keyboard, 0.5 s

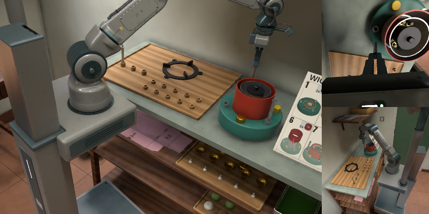R 394 568 1098, -1 100 -1, -32 -1 -95, 7. Base. Camera 786, 3 59 81, 100 -4 0

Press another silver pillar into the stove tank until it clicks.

> d39 f6 s21 e2 x7
